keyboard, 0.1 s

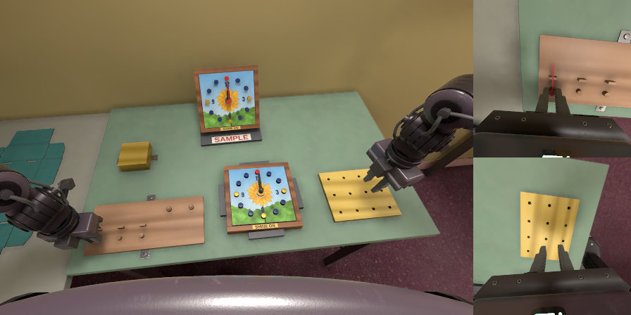R 361 546 284, 0 100 0, 31 0 -95, 23. L -377 623 160, 0 100 0, 99 0 10, 12. Base. Head 0 56. Camera 658, 0 83 56, 100 0 0

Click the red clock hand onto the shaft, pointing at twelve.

L> d4 r14 w1 x12
